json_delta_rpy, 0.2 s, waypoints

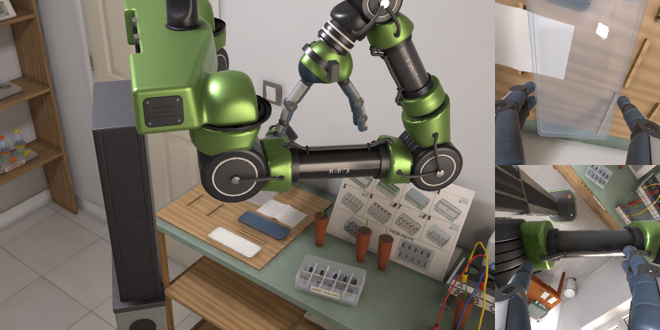R 245 -236 1645, 0 0 -100, 100 0 0, 126, tips 0 -75 146, 12 74 147, -12 74 147. L 367 646 919, 0 0 -100, -76 65 0, 118, tips 0 68 146, 12 -67 147, -12 -67 147. Base. Camera -68 -1083 2128, 17 83 -54, 98 -21 0

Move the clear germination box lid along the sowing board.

{"right": {"position": {"x": -0.2, "y": 0.4, "z": 0.1}, "rotation": {"roll": 0.1, "pitch": 0.0, "yaw": 0.0}}, "left": {"position": {"x": -77.5, "y": 2.1, "z": -0.5}, "rotation": {"roll": 0.0, "pitch": 0.1, "yaw": 25.5}, "grip": 0.82, "thumb": {"thumb_x": 0.0, "thumb_y": -17.9, "thumb_z": 3.5}, "index": {"index_x": 0.0, "index_y": 14.9, "index_z": 3.0}, "middle": {"middle_x": 0.0, "middle_y": 14.9, "middle_z": 3.0}}, "base": {"forward": 0.0, "left": 0.2, "turn_left": 0.0}}
